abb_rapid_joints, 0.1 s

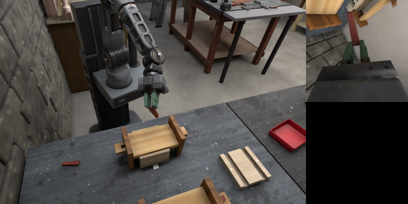R joints -5 -1 131 -96 36 -37, 505 -71 238, 72 -53 -46, 69 64 34, 17. Torso joints 471. Base. Camera 909 -350 715, -59 42 -69, 56 83 3
MoveAbsJ [-5.2,-1.5,130.8,-96.5,36.4,-37.5], vmax, fine, tool0;
g_MoveTo 16.6;
Set_torso [471.5];
Set_base [0.0,0.0,0.0];

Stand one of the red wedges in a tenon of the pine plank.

MoveAbsJ [-11.8,3.9,129.5,-109.7,41.0,-34.1], vmax, fine, tool0;
g_MoveTo 8.7;
